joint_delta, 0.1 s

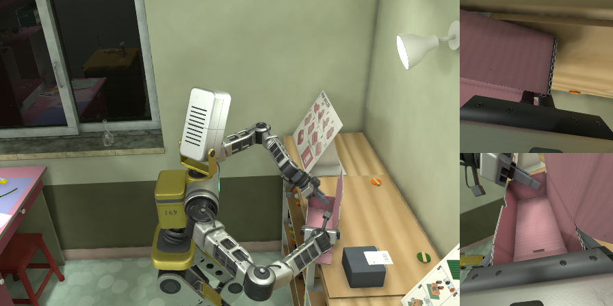R joints 77 55 -86 100 -49 38 -59, 491 -88 34, 20 86 -47, 97 -23 0, 110. L joints 95 35 -98 111 -134 65 -104, 547 70 52, 73 -17 -66, 22 98 -1, 9. Torso joints 316. Base. Camera 169 -1349 1121, -1 87 -50, 100 -2 -4

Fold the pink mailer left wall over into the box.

R500501500500500499500499 L503492497495502511499497 B500500500
